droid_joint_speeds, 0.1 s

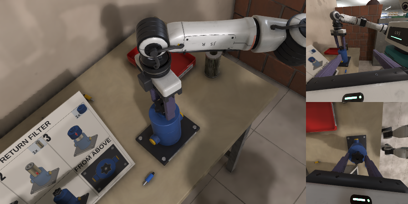R joints 107 16 -95 56 -76 98 153, 579 -132 1030, 0 0 -100, -92 38 0, 62. L joints 47 52 -20 91 -44 87 -51, 445 182 1128, -7 -98 -20, -99 5 11, 128. Torso joints 329. Camera 305 171 1695, 38 -38 -84, -81 -57 -12

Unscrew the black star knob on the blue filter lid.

[0.00, 0.00, 0.00, 0.00, 0.01, 0.00, 0.06, 0.83, 0.00, 0.00, 0.00, 0.00, 0.00, 0.00, 0.00, 0.00, 0.000]
